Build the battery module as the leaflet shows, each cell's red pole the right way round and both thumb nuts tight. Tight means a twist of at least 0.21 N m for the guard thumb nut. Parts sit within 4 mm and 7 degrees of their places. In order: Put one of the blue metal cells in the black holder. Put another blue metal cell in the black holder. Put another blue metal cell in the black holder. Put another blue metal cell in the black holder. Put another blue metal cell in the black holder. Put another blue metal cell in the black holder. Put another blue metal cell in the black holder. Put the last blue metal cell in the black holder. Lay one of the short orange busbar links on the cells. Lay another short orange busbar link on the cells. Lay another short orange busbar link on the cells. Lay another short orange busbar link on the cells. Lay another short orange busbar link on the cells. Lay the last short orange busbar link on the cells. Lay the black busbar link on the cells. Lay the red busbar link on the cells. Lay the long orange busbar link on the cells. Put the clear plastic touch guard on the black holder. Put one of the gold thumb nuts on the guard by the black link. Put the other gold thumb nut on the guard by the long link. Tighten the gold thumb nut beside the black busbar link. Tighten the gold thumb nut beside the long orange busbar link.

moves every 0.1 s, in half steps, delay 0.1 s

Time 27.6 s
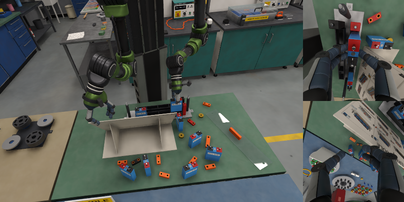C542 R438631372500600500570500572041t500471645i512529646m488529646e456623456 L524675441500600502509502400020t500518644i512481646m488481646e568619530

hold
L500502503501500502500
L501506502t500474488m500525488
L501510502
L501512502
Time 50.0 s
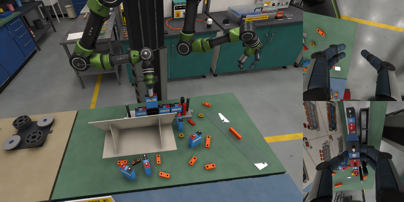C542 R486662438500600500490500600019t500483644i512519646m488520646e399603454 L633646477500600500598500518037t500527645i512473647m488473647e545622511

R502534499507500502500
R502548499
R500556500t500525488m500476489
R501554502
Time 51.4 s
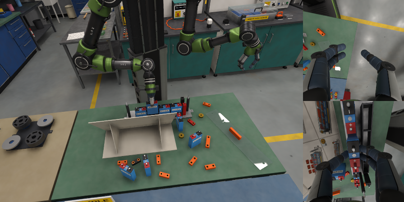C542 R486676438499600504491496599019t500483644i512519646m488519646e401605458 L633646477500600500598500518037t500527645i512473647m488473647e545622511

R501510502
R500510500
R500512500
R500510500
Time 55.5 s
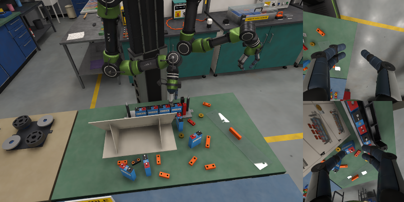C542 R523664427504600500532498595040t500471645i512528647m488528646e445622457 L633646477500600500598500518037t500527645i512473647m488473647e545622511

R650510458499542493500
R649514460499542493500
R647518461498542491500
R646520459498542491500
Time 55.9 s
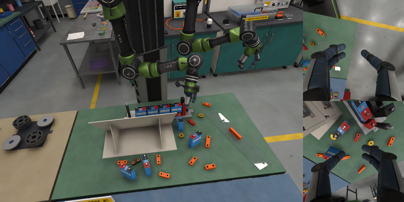C542 R546666421507600499552497585040t500471645i512528647m488528646e470621452 L633646477500600500598500518037t500527645i512473647m488473647e545622511

R642522460500540490500
R633522462501538492500
R608520469501532492500
R580514478501524494500
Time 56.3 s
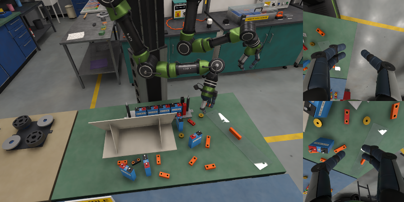C542 R568670415511599497569495572040t500471645i512528647m488528646e492615447 L633646477500600500598500518037t500527645i512473647m488473647e545622511

R546508487
hold
R506500498
hold
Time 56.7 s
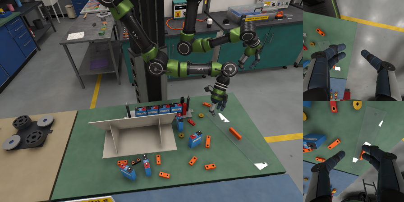C542 R576671412512599496574494567040t500471645i512528647m488528646e498612445 L633646477500600500598500518037t500527645i512473647m488473647e544622512

hold
hold
hold
B498502494
B495506484
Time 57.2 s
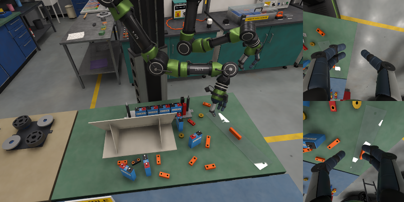C542 R577672412512599496574494566040t500471645i512528647m488528646e498612446 L633646477500600500598500518037t500527645i512473647m488473647e545622512

B491511471
B488516459
B485520448
B482524439
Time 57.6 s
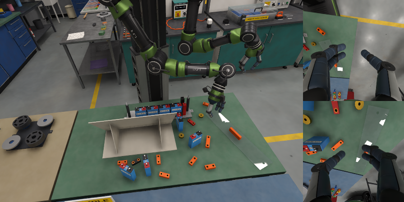C542 R571671410512599495580494559040t500471645i512528647m488528646e496612452 L633646470500600500600500509037t500527645i512473647m488473647e549622513

B480527432
B479530425
B478532420
B477533417
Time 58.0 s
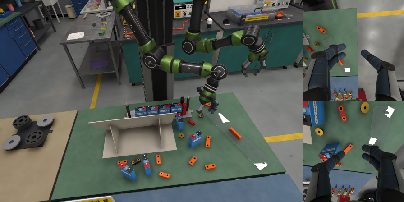C542 R558671410511599492590494542040t500471645i512528647m488528646e493612466 L631646456500600500599500489037t500527645i512473647m488473647e558622514

B477533417
B477532419
B478531422
B479529426
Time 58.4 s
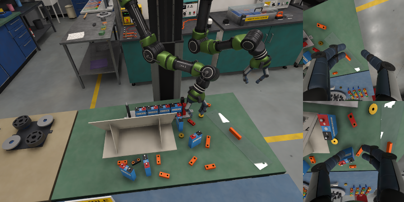C542 R544671412508599490598494520040t500471645i512528647m488528646e494612481 L626646440500600500594500466037t500527645i512473647m488473647e568622513

B481526433
B483523442
B486519452
B489514463
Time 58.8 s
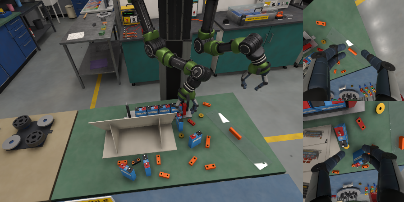C542 R534671416507599489600494502040t500471645i512528647m488528646e496612493 L619646428500600500586500450037t500527645i512473647m488473647e575622511

B493509475
B496505487
hold
hold
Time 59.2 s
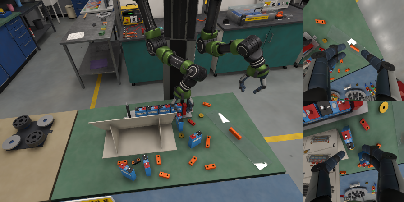C542 R530671417506599488600494496040t500471645i512528647m488528646e497612496 L616646424500600500583500444037t500527645i512473647m488473647e576622511

hold
hold
R498500504504500502500
R494504505508500504500
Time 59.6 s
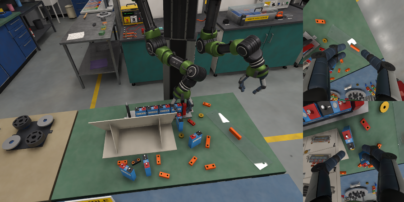C542 R530672417506599489600494496040t500471645i512528647m488528646e497612495 L616646424500600500583500444037t500527645i512473647m488473647e576622511

R488512507513502507500
R485522507517502509500
R487532505517502509500
R489536506
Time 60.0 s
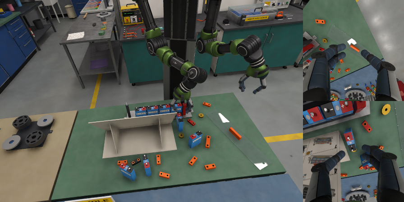C542 R528674418502600495600498495040t500471645i512528647m488528646e499610492 L616646424500600500583500444037t500527645i512473647m488473647e576622511

R495530504
R497520505
R498510504
hold
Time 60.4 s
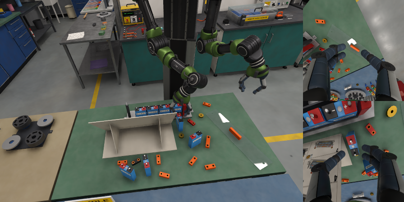C542 R527678418500600500600500494040t500471645i512528647m488528646e500608490 L616646424500600500583500444037t500527645i512473647m488473647e576622511

hold
hold
hold
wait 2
R498498504
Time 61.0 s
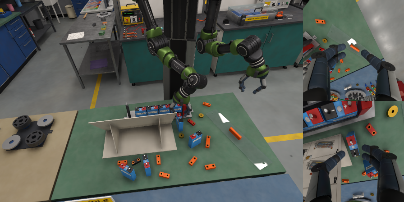C542 R527679418500600499600500494040t500471645i512528647m488528646e500608490 L616646424500600500583500444037t500527645i512473647m488473647e576622511

hold
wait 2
R498504504501494502500t500498500i500502500m500503501
R498512504501486502500
R500524503501476502500t500498500i500502500m500502500
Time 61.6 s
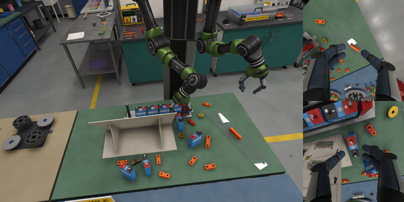C542 R527679419500600500600500497043t500469645i512529647m488530647e500609490 L616646424500600500583500444037t500527645i512473647m488473647e576622511

R501536504500470500500t500504500i500495500m500495500
R501546504500474500500t500505500
R499550506500480500500t500505500i500495500m500495500
R498544504t500505500i500495500m500495500
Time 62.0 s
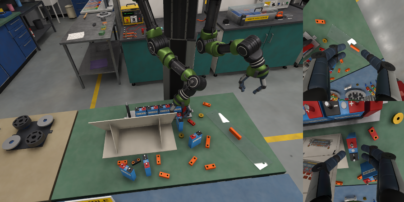C542 R527686419499600500599501510035t500473645i512525647m488526647e500609491 L616646424500600500583500444037t500527645i512473647m488473647e576622511

R498532501t500505500i500495500m500495500
R498518501t500505500i500495500m500495500
R498508501499500498500t500505500i500495500m500495500
Rt500499500i500495500m500495500
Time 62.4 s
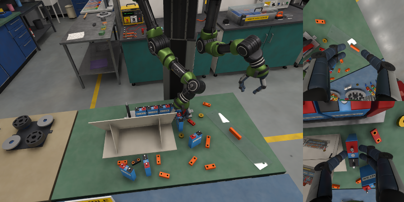C542 R527690419499600500599501513024t500479646i512520647m488520647e501608490 L616646424500600500583500444037t500527645i512473647m488473647e576622511

Rt500499500i500498500m500495500
Rt500507498i500496499m500496499
Rt500520492i500488495m500489495
Rt500529486i500480491m500481491
